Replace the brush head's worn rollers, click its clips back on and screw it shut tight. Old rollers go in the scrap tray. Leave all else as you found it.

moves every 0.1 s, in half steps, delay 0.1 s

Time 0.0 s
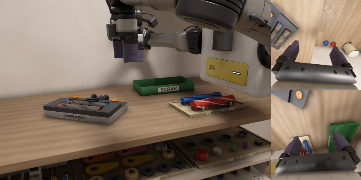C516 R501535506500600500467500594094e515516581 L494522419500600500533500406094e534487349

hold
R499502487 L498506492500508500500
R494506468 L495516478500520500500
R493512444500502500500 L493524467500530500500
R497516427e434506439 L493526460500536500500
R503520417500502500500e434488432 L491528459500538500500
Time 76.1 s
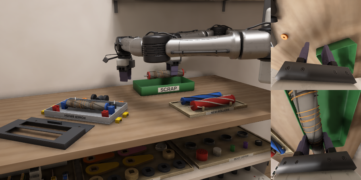C516 R550563556500600500474500597042e623514592 L488564534500600501534499594039e521518459

hold
hold
R502518501
R501536503500502500500
R502554501
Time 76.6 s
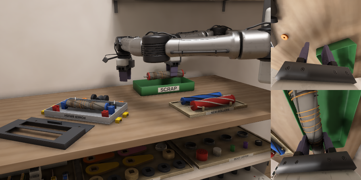C516 R550566556500600500474500597042e623516593 L488564534500600501534499594039e521518459

R502558501
R500554500
R500542500
R500532500
R500520500
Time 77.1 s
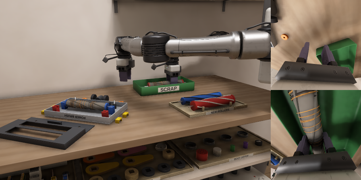C516 R551579556501600500475500597042e623524592 L488564534500600501534499594039e521518459

R500510500
hold
hold
hold
R500500500500502500510
R500500500500502500509
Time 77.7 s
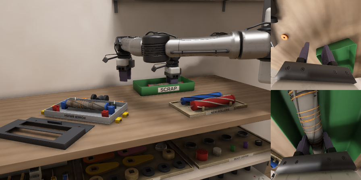C516 R551581556500600500475500597042e623525592 L488564534500600501534499594039e521518459

hold
hold
hold
hold
R500486500
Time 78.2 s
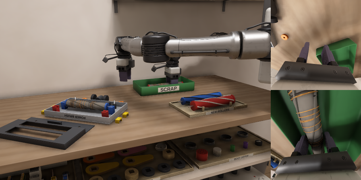C516 R551581556500600500476500597051e623525592 L488564534500600501534499594039e521518459

R500462500e501474503
R506444490500498500511e498460503
R519438470e500460504
R537452445500498500500
R552476422500496500500
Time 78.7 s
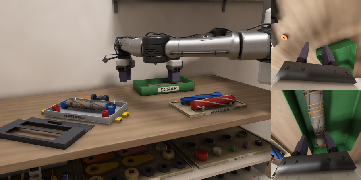C516 R555568550500600500474500597055e624517593 L488564534500600501534499594039e521518459

R561496408
R561502404498496499500
R560502406498496499500
R562502407500496500500
R563502405500496500500e473500471
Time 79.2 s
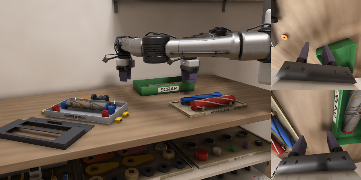C516 R571568525500600500471500596062e621517590 L488564534500600501534499594039e521518459

R563502405499496497500e469500466
R560502406498496499500e465498459
R562504407500496500500e462506452
R562502407500496500500e458506443
R562502407498496499500
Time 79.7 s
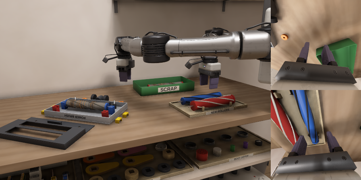C516 R588568500500600500468500595062e611518578 L488564534500600501534499594039e521518459

R553502420498496499500
R540498438500496500500
R524500463
R510500485
hold
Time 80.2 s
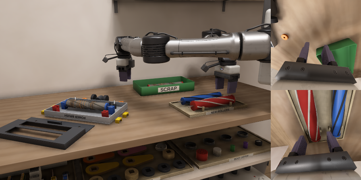C516 R598568486500600500465500594062e605518567 L488564534500600501534499594039e521518459

hold
hold
R500500500
R498502499
R483510489
R469522478
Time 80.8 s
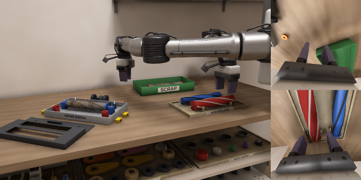C516 R596569485500600500465500594062e605519566 L488564534500600501534499594039e521518459

R471538479
R483548486
R493544496
R500530500
R500514500
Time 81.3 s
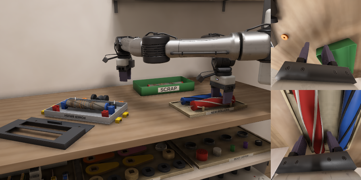C516 R592579482500600500465500594062e603525563 L488564534500600501534499594039e521518459

R500504500
hold
R500500500500500500460
R500500500500500500460
R500500500500500500460
R500500500500500500460
